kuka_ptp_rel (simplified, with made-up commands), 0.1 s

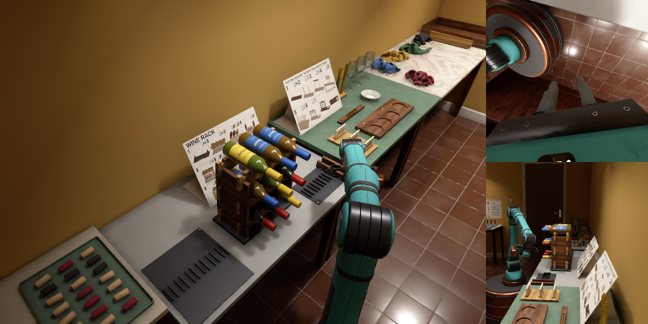R joints 56 7 104 -11 90 96, 349 -497 94, -35 18 -92, 45 -83 -34, 36. Base. Camera -64 462 1085, 57 -52 -64, -66 -75 1

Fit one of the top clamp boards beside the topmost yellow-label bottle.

PTP_REL {A1 -0.22, A2 -0.64, A3 0.64, A4 -1.97, A5 -4.08, A6 -5.89}
